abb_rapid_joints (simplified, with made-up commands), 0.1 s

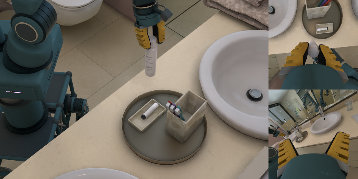R joints 9 14 1 144 94 64 40, 411 -55 255, 35 93 -7, 84 -35 -41, 87. L joints 81 -18 -10 130 22 38 109, 94 546 224, 27 21 -94, 61 -79 0, 22. Torso joints 97. Camera 883 582 998, -61 -7 -79, -11 99 -1
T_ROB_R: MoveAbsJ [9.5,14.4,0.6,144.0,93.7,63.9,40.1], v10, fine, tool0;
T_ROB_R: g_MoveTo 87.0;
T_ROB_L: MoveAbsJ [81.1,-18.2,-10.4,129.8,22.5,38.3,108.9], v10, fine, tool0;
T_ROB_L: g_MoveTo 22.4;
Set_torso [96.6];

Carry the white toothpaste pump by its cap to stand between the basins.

T_ROB_L: MoveAbsJ [78.1,-14.7,-15.7,134.6,27.5,32.0,99.8], v300, fine, tool0;
T_ROB_L: g_MoveTo 7.2;
